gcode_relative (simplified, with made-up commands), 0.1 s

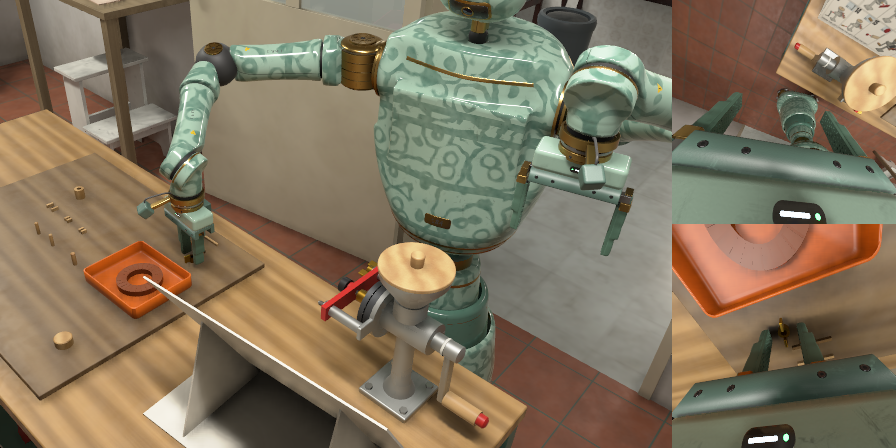R 462 -425 33, 0 -1 -100, -34 -94 1, 36. L 528 266 379, 0 0 -100, 0 -100 0, 110. Base. Camera 1316 300 879, -74 -35 -57, -45 89 4

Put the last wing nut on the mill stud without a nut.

T1 G91 G1 X-0.1 Y-0.1 Z-1.7
